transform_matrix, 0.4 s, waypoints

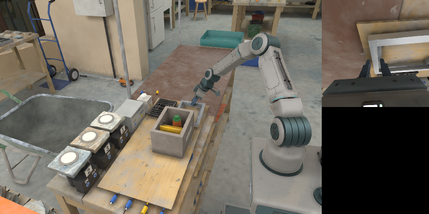R 498 -443 42, 48 -2 -88, 4 100 0, 28. Base. Camera 303 783 867, 26 -78 -57, -96 -28 -6
matrix: -0.878 0.043 0.476 0.498 0.039 0.999 -0.018 -0.443 -0.476 0.002 -0.879 0.042; gripper: 0.028
base: 0.000 0.000 0.000

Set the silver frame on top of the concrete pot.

matrix: -0.878 0.043 0.476 0.498 0.039 0.999 -0.018 -0.443 -0.477 0.002 -0.879 0.052; gripper: 0.000
